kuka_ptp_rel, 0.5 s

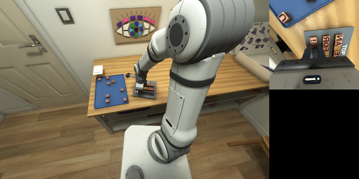R joints -20 13 132 -1 35 -61, 408 127 44, 0 -1 -100, 99 -14 0, 23. Torso joints 397. Camera -3 153 620, 59 2 -80, 3 -100 0

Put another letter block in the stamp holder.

PTP_REL {A1 -0.02, A2 0.73, A3 0.23, A4 -0.04, A5 -0.94, A6 0.08}
GRIP(37.9)
